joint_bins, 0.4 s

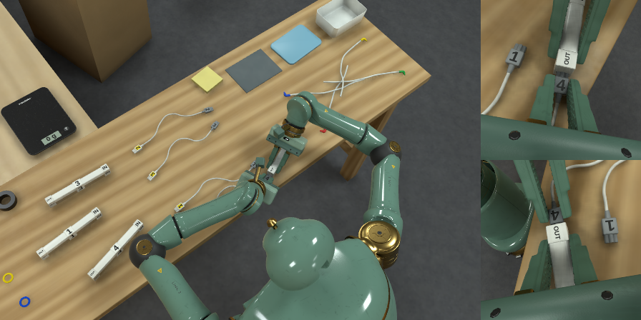R joints 94 53 -58 97 -99 116 -107, 536 -199 22, -28 59 -76, 90 43 0, 22. L joints 112 10 -85 110 -138 70 23, 514 -154 22, 31 -63 -71, -90 -43 -1, 16. Torso joints 98. Camera 53 352 1414, 36 -30 -88, -56 -82 6

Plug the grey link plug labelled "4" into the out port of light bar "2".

127 127 129 130 128 126 131 0 128 123 128 121 129 127 126 0 128
